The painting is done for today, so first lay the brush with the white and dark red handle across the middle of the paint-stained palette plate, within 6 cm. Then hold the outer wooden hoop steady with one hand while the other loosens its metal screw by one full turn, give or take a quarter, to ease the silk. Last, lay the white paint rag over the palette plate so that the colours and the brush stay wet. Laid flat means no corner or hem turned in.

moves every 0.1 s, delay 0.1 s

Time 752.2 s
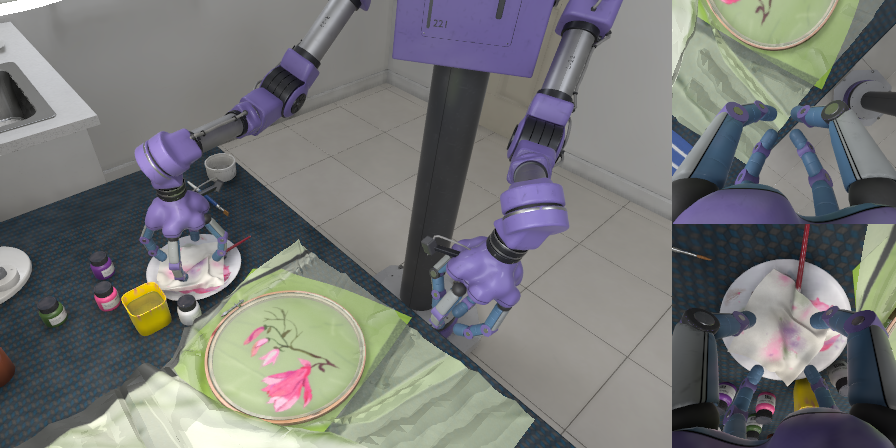C541 R415697447500600501501501400107t500435679i562500679m500562679r439500679 L552674386471596504443479579035t500527679i527500679m500473679r474500679

Rt500508499i493500499m500493499r506500499
R500500500t500503500i505500501m500505501r495500501
hold
hold
R500507500t500498500i504500500m500504500r496500500
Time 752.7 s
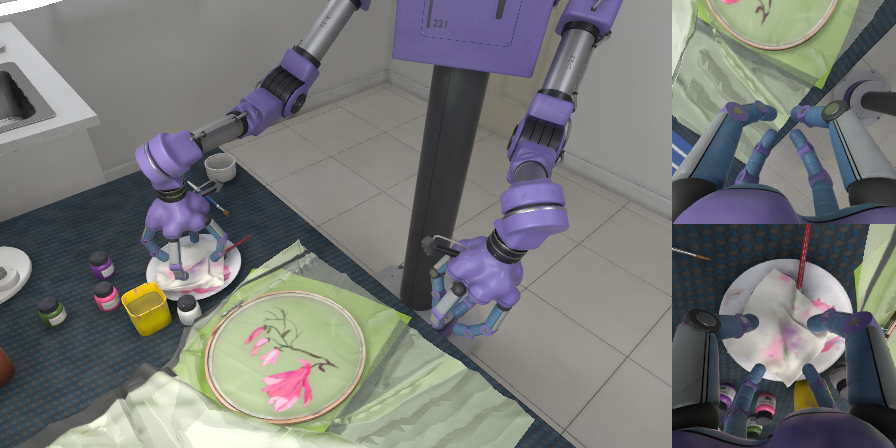C541 R415697447499600501501501400100t500439678i559500679m500559679r442500678 L552674386471596504443479579035t500527679i527500679m500473679r474500679

R500514500500499501500
R500515500r498500500
R500511500t500498500i502500500m500502500r498500500
R500508500
R500506500t500497500i503500500m500503500r497500500
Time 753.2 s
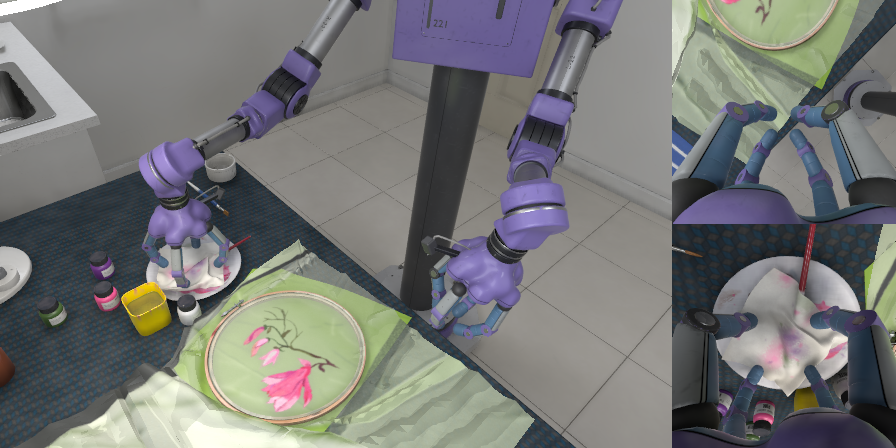C541 R415703447499600501502501400106t500437678i562500679m500562679r438500679 L552674386471596504443479579035t500527679i527500679m500473679r474500679

R500505500
R501503500t500497500i503500500m500503500r496500500
Ri503500500m500504500
Rt500497500i505500500m500506500r496500500
Rm501506500
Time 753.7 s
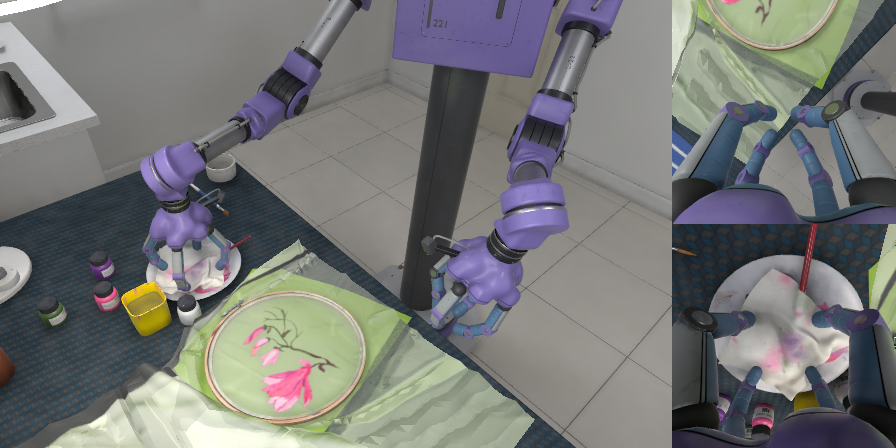C541 R415704447499600500502500400112t500434678i565500679m500565679r434500678 L552674386471596504443479579035t500527679i527500679m500473679r474500679

R501501500i505500500
Rm501504501
Rt500498501i505501501m500505501r498500501
R501501500
Rt500497500i505500500m500506500r497500500
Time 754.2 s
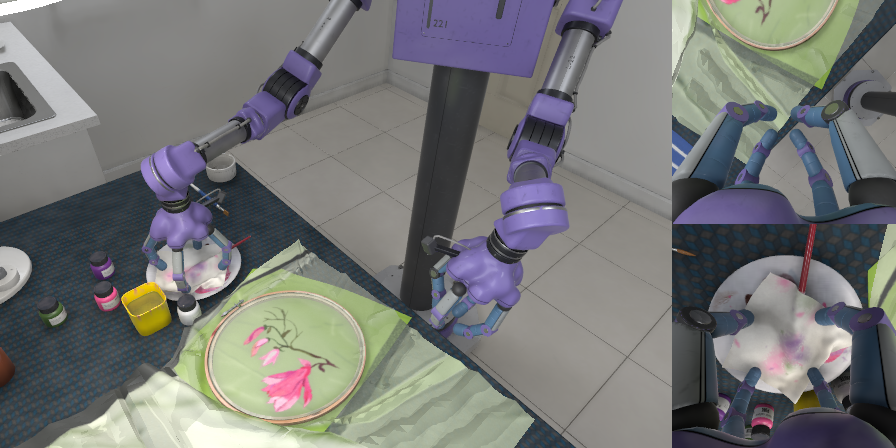C541 R415704447499600500502500400119t500431679i571500679m500570679r431500679 L552674386471596504443479579035t500527679i527500679m500473679r474500679

R502502500i504500500m500505500
Rt500496500i505500500m500507500r496500500
Rr497500500
R501501501500500500500t500496500i505500500m500506500r496500500
Rt500498500i505499500
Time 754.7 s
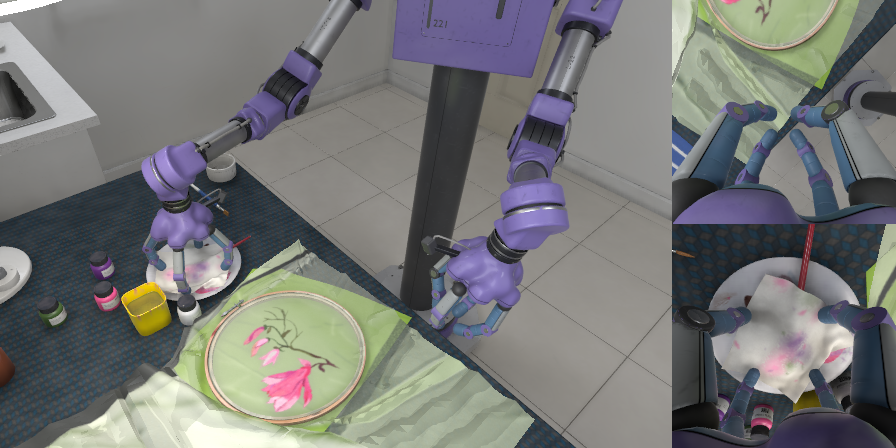C541 R416704447499600500502500400129t500427679i575501679m500575679r427500679 L552674386471596504443479579035t500527679i527500679m500473679r474500679

R502501500t500497500i506499500m500507500r495500500
Rr495500500
R502500499t500496500i506500500m500508500r493500500
R501497500r493500500
R501492500t500495500i508500500m500509499r492500500
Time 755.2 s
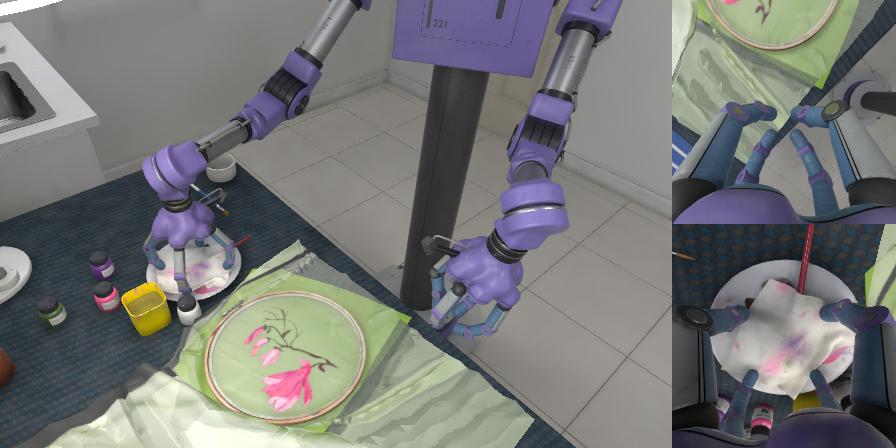C541 R416704447499600500502500400135t500423679i578500679m500577679r423500679 L552674386471596504443479579035t500527679i527500679m500473679r474500679

R500485500t500497500r496500500
R500478500t500499500i499500500m500499500r501500500
R500476500m500496500
R499477500i496500500m500495501
R497475499500502500500
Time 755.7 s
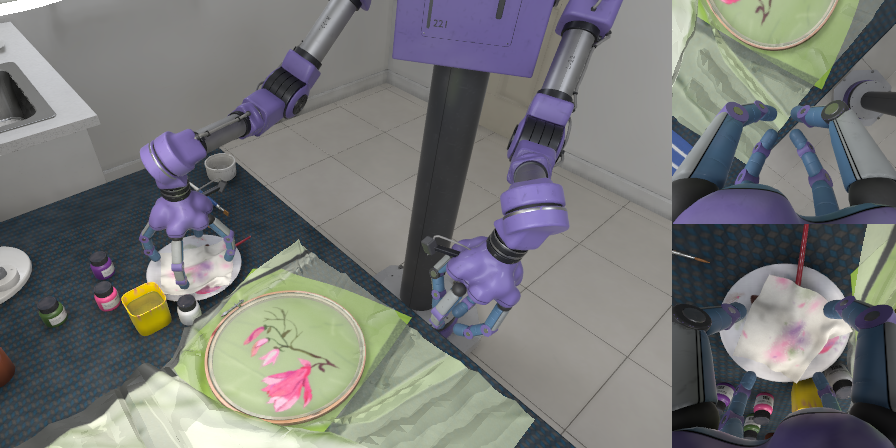C541 R417696447498600500502500400145t500420679i583500679m500584679r418500679 L552674386471596504443479579035t500527679i527500679m500473679r474500679

R495472499500504500500m500498500
R488473498500507499500
R482475496500511499500
R479479496501513499500
R480482496500513499500
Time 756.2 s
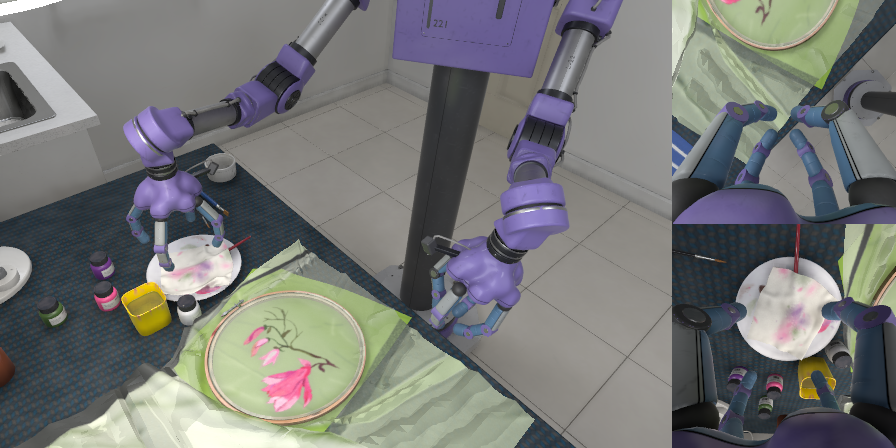C541 R412682446499600500491500400141t500420679i581500679m500580679r419500679 L552674386471596504443479579035t500527679i527500679m500473679r474500679

R484487497500510500500
R489491498500507500500
hold
hold
R500500500
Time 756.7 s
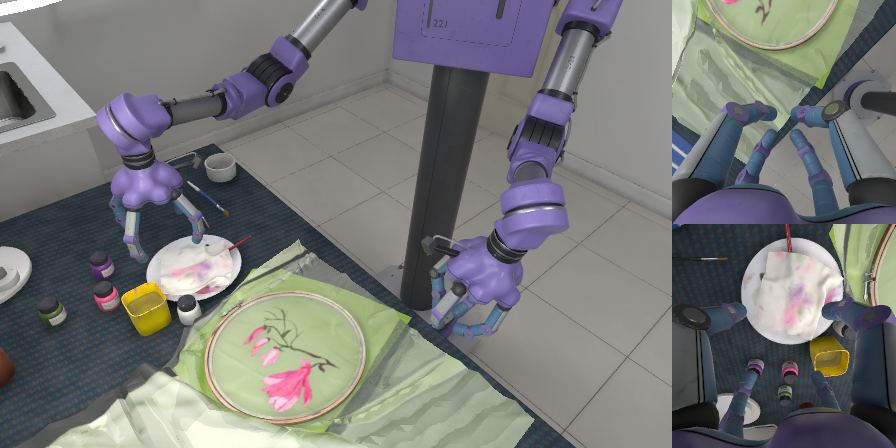C541 R405676445500600500475500403141t500420679i581500679m500580679r419500679 L552674386471596504443479579035t500527679i527500679m500473679r474500679

hold
R500500500t500493500i506500500m500507500r494500500
R502502501501503501500
R504504502502506501500
R508507502504510501500
R510509503505514500500
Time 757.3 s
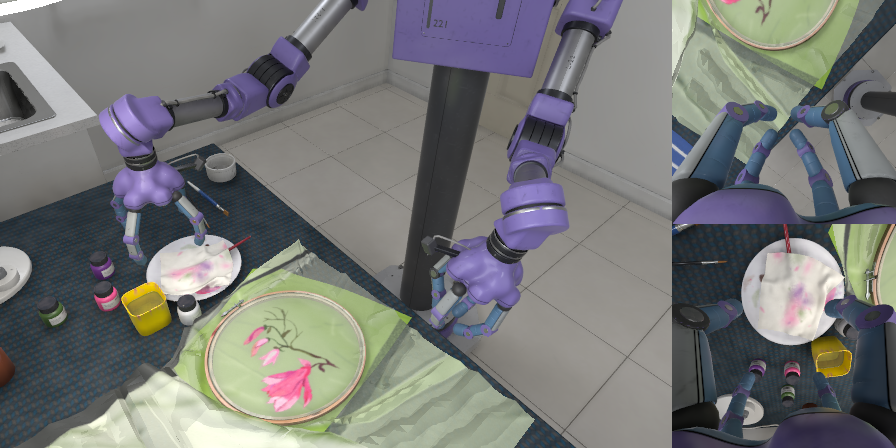C541 R405677445499600501471501404153t500413679i586500679m500586679r414500679 L552674386471596504443479579035t500527679i527500679m500473679r474500679

R513511503506516501500
R513511504507517501500
R513512504507518501500
R512512504507518501500
R513511505507517501500
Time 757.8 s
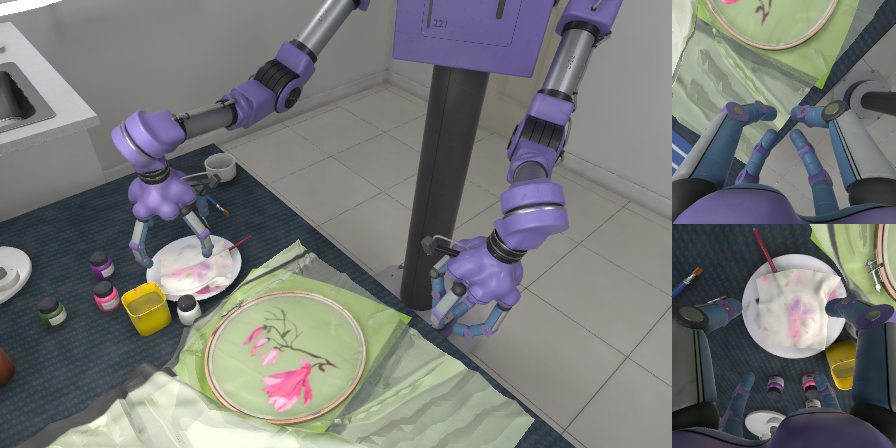C541 R412682447500599513445510417154t500413679i586500679m500587679r413500679 L552674386471596504443479579035t500527679i527500679m500473679r474500679

R513511504506517501500
R510511503505515501500
R508512503504512500500
R506512502503507500500
R503513502502504500500
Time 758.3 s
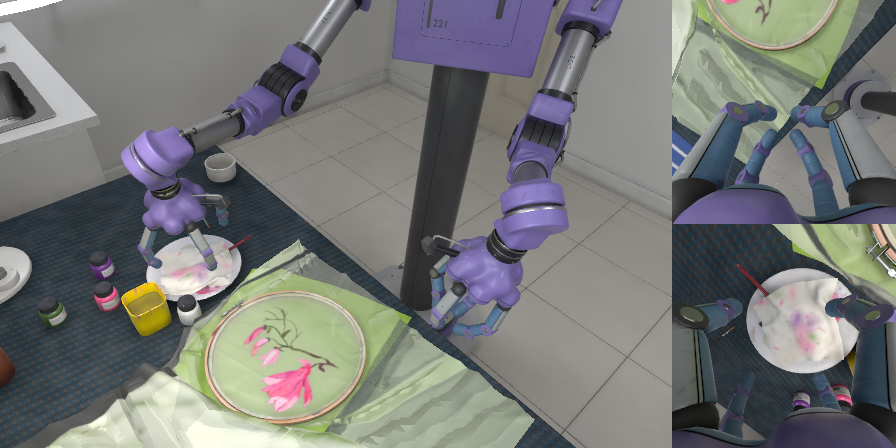C541 R418688450504597522423517438154t500413679i586500679m500587679r413500679 L552674386471596504443479579035t500527679i527500679m500473679r474500679

R501513500
R500513500
R500508500
hold
hold
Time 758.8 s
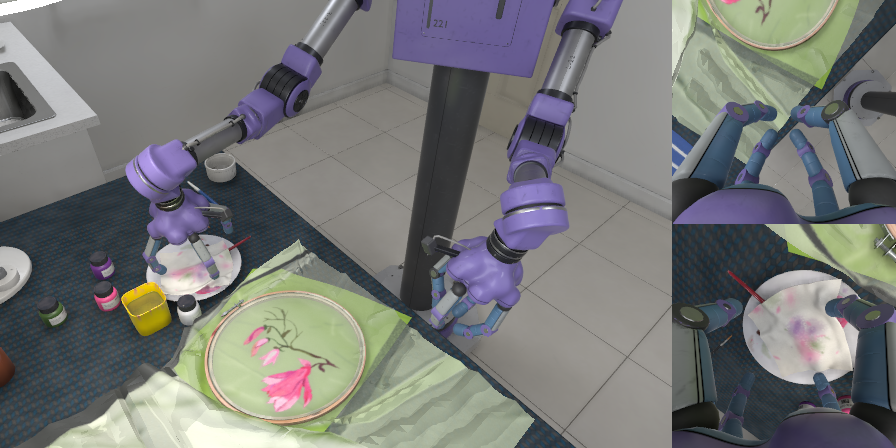C541 R419694450505597524421518441154t500413679i586500679m500587679r413500679 L552674386471596504443479579035t500527679i527500679m500473679r474500679

R501505500t500501500m500499500r501500500
R502509501500499500500
R502511501
R501510500t500499500i501500500m500501500r499500500
R500509500
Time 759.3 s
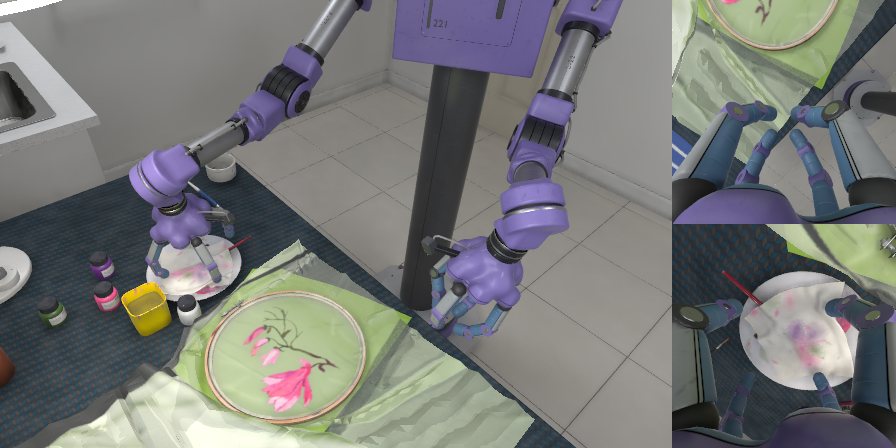C541 R419698450504597524422518441153t500414679i586500679m500586679r414500679 L552674386471596504443479579035t500527679i527500679m500473679r474500679

R500507500t500497500i503500500m500503500r497500500
R500504500
R500503500t500496500i504500500m500504500r496500500
R500502501500501500500i505500500
R501501502500502500500t500496500i508501500m500504500r496500500
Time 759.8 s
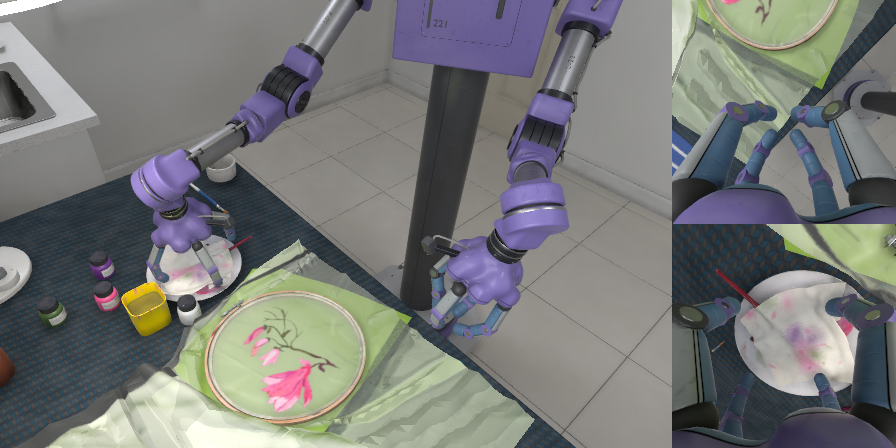C541 R419700450505597523422518441160t500410679i587499679m500589679r410500679 L552674386471596504443479579035t500527679i527500679m500473679r474500679

R501501503501503500500t500498500i509501500
R502501503501503500500t500497500i511501499m500504500r496500500
R502501502501503500500i510501499m500504500
R502501503500503500500t500496500i512501498m500506500r496500500
R502501503501503500500i512500498m499506500
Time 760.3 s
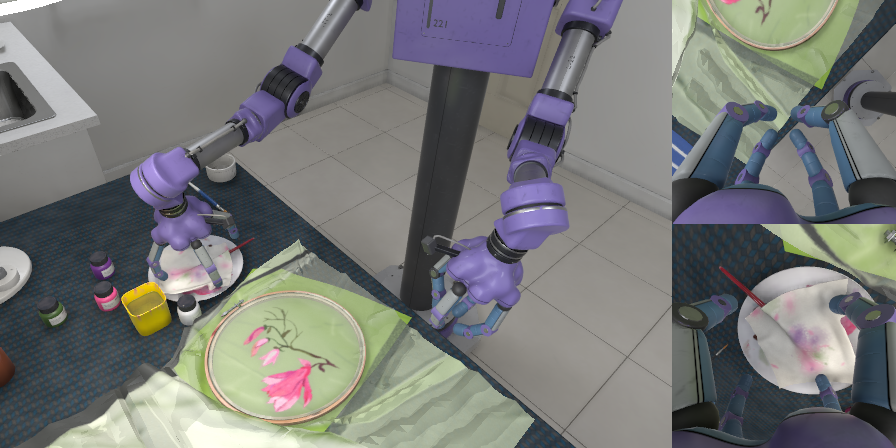C541 R420700451506597523419518445168t500406679i594500679m500594679r406500679 L552674386471596504443479579035t500527679i527500679m500473679r474500679

R501501503501503501500t500496500i511500498m499508499r496500500
R501501502
R501501503501502500500t500496500i511500498m499509499r496500500
R501501503501503499500t500498500m499509499
R501501503501503500500t500497500i510499498m499510498r496500500
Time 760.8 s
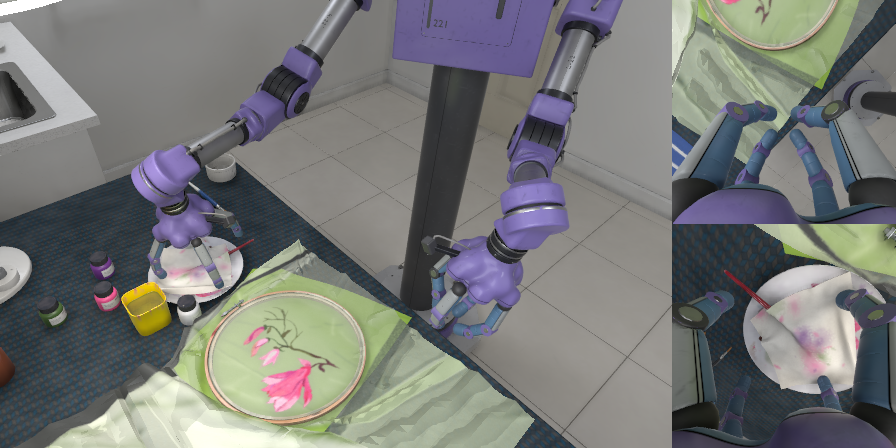C541 R420700453507597522416518448180t500400679i602501679m501599679r401500679 L552674386471596504443479579035t500527679i527500679m500473679r474500679

R501502503501503500500m498510498
R501501503t500497499i508499498m497511497r497500499
R500498502t500498500r498500500
R500493502t500497500i506499499m497510498r497500500
R500485501501501500500
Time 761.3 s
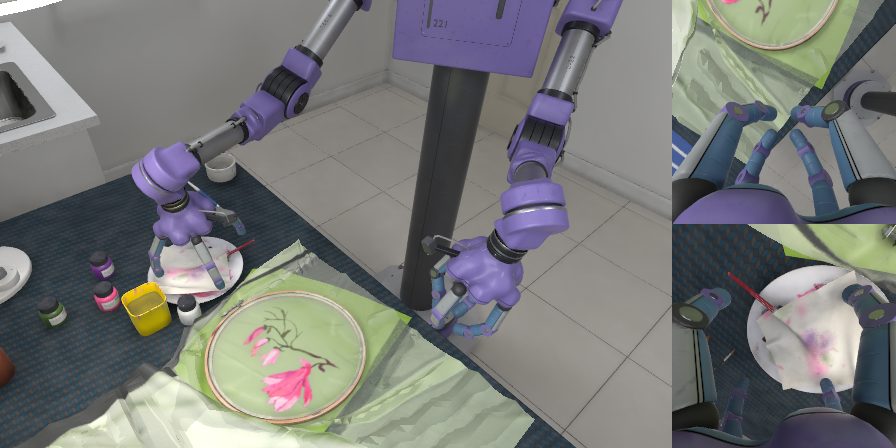C541 R421699454508597522415518451193t500396679i611500677m499608678r396500679 L552674386471596504443479579035t500527679i527500679m500473679r474500679

R500479500i496500502m500499501
R500477500i493500502m501493502
R499478500m502493502
R497477500499499500500i496500501m501495501
R493475499497498501500
